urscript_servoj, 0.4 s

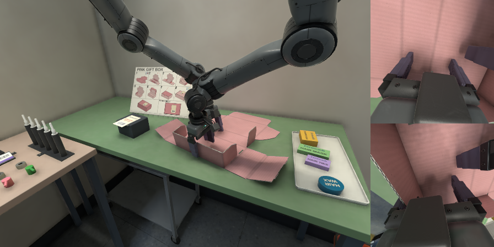R joints 29 13 -92 78 -42 -60 53, 263 -9 29, 16 -4 -99, 95 -25 16, 94. L joints 39 7 -82 47 -47 -17 7, 396 -2 18, -8 -29 -95, -97 25 0, 93. Torso joints 689. Base. Camera -307 -278 445, 77 47 -44, 49 -87 -7
servoj([0.4992, 0.2339, -1.5991, 1.3648, -0.7279, -1.0492, 0.9259]) # right
rq_move(0) # right
servoj([0.6747, 0.1191, -1.4254, 0.8180, -0.8256, -0.2983, 0.1285]) # left
rq_move(2) # left
set_torso([0.689])
set_base([0.000, 0.000, 0.0000])

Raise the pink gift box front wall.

servoj([0.4906, 0.1973, -1.5073, 1.2154, -0.8182, -0.8824, 0.8674]) # right
servoj([0.6604, 0.1134, -1.4371, 0.7937, -0.8046, -0.2908, 0.1117]) # left
rq_move(0) # left
set_torso([0.688])
